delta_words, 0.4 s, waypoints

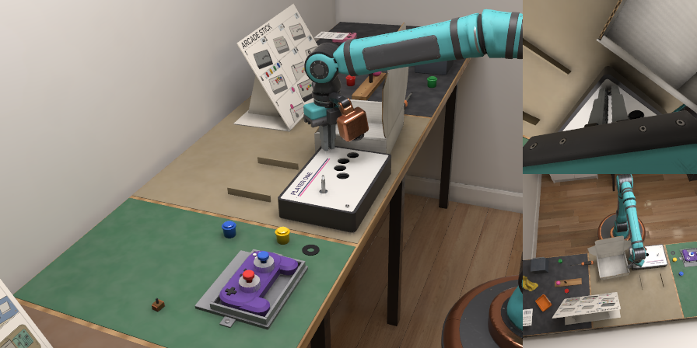R 113 759 1463, 0 100 0, 90 0 43, 8. Base. Camera 1680, -4 49 87, 100 8 0

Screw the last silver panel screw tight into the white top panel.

R up 1 cw 51 close 8 B500500500
